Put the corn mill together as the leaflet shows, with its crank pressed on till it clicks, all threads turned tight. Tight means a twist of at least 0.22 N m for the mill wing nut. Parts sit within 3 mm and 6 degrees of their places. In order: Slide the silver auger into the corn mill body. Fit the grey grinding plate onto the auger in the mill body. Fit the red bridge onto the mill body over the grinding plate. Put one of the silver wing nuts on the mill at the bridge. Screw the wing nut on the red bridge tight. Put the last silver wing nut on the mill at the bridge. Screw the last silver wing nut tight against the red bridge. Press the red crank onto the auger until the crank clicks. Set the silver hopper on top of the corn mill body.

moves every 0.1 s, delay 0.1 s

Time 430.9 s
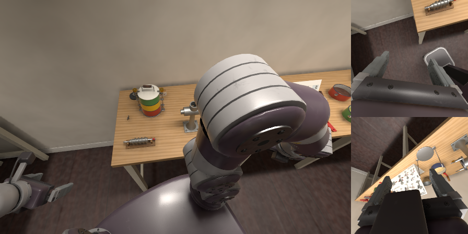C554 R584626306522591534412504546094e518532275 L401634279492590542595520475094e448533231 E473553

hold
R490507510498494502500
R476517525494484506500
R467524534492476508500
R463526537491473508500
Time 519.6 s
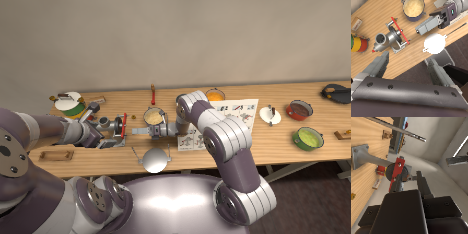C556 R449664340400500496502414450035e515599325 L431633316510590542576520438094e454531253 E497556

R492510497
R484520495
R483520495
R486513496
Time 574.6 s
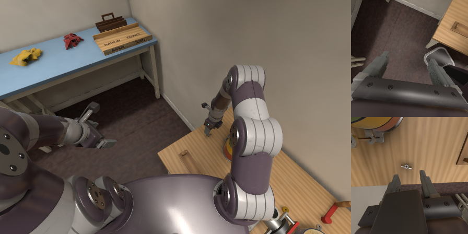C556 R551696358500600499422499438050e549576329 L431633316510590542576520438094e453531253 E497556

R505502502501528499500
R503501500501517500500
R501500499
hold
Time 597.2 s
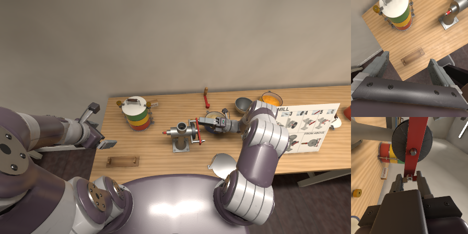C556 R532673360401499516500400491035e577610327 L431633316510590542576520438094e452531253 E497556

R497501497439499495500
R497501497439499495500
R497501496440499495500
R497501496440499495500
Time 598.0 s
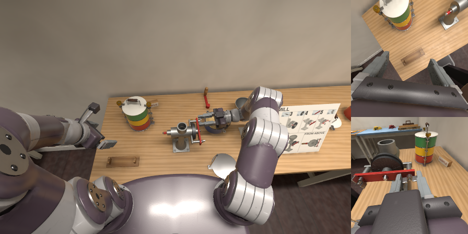C556 R532673359403523495495498600035e575601331 L431634316510590542576520438094e453531253 E497556

R497500496475499498509
R498500497491499499500
hold
R500499499504500500500
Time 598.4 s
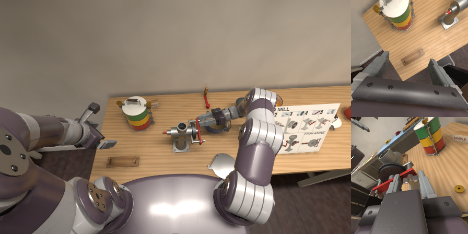C556 R532674359404522485494538592044e573604333 L431633316510590542576520438094e453531253 E497556

R499499500524500502500
R499499500546500504500
R500499499558500504500
R500499499560500504500
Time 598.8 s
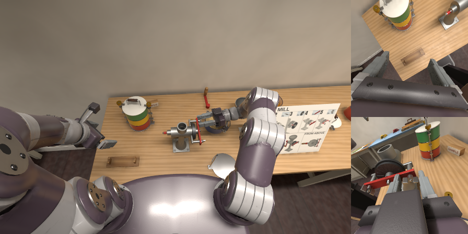C556 R531674359403523492494505600044e574601331 L431634316510590542576520438094e453531253 E497556

R500499500560500504500
R500499500559500504500
R500499500560500504500
R500499500560500505500
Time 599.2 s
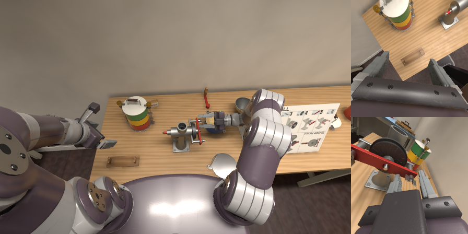C556 R531674359402516510495426568044e576602329 L431633316510590542576520438094e453531253 E497556

R500498500560500505500
R500499499559500505500
R500499498559500505500
R499498499559500505500
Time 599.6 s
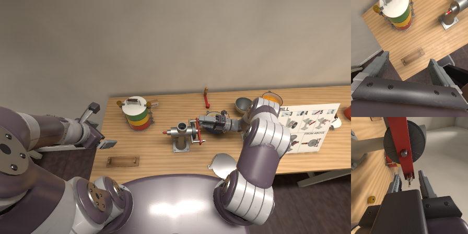C556 R532674360401496515501403476044e577615327 L431633316510590542576520438094e453531253 E497556

R499498499559501505500e495526502
R500498498556501504500
R500499498539500503500
R499499498521500502483
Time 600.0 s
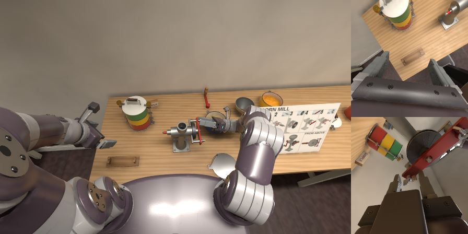C556 R532672359402482504505453412044e575624327 L431633316510590542576520438094e453531252 E497556

R499499499508500501500
hold
hold
R500499498496500500500
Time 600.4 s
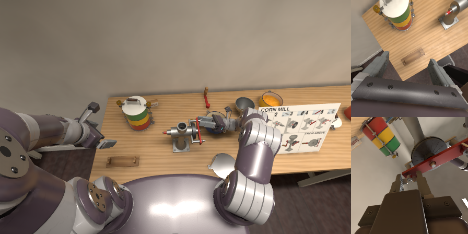C556 R531673359402480502506463407035e574625327 L431633316510590542576520438094e453531252 E497556

R499499498476500498500
R499499498453500496490
R499499499443500496500
R499500499441500495500
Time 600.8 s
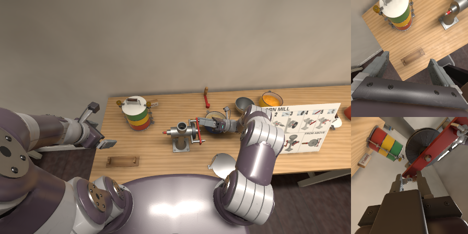C556 R531673359401488512503419441035e576618327 L431633316510590542576520438094e453531252 E497556

R499500499440500495500
R499500498440500495500
R499501498441500495500
R499501498441499495500
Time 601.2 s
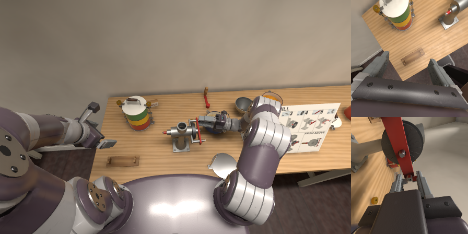C556 R531673360401504516499401514035e577609328 L431633316510590542576520438094e453531253 E497556

R499501498440499495500
R499501497440499495500
R499501497441499495500
R499501496441499495500
